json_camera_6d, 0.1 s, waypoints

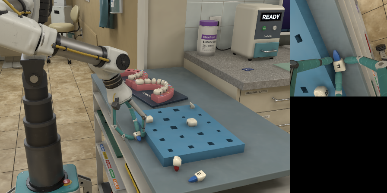R -28 129 1049, 34 82 45, -80 0 59, 31, tips 0 -22 199, 19 11 200, -19 11 199. Base. Camera 527, 2 -93 -37
{"arm": {"position": [-0.028, 0.129, 1.049], "rotation": [-0.488, 0.566, -0.665, -0.805, 0.004, 0.594], "gripper": 0.031, "thumb": [0.000, -0.022, 0.199], "index": [0.019, 0.011, 0.200], "middle": [-0.019, 0.011, 0.199]}, "base": [0.000, 0.000, 0.000]}

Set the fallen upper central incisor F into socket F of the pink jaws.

{"arm": {"position": [-0.028, 0.129, 1.049], "rotation": [-0.488, 0.566, -0.664, -0.805, 0.002, 0.593], "gripper": 0.027, "thumb": [0.000, -0.018, 0.199], "index": [0.014, 0.008, 0.200], "middle": [-0.015, 0.009, 0.199]}, "base": [0.000, -0.001, 0.000]}
